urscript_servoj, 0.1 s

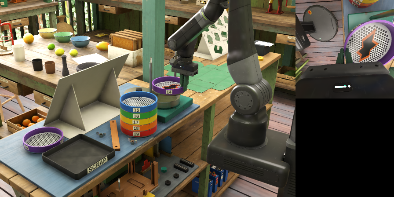R joints 9 22 111 0 47 85, 394 -117 160, 0 0 -100, 100 -7 0, 4. Torso joints 528. Camera -261 1218 796, 49 -77 -42, -84 -54 0
servoj([0.1500, 0.3901, 1.9287, -0.0035, 0.8229, 1.4908])
rq_move(245)
set_torso([0.528])

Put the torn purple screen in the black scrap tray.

servoj([0.0808, 0.2550, 2.0071, -0.0021, 0.8798, 1.5592])
rq_move(254)
